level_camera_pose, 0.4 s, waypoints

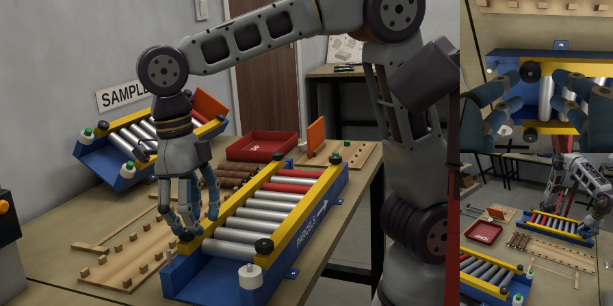R -92 330 695, 8 100 -4, 41 0 91, 37, tips 18 -26 147, 18 27 147, -18 25 146, -18 -25 146. Camera 434, -3 30 95, 99 10 0
R477582424508600496541500591037t500500500i500500500m500500500r500500500

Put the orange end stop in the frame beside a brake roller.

R487576443508600498521500598026t500506500i500495500m500495500r500505500
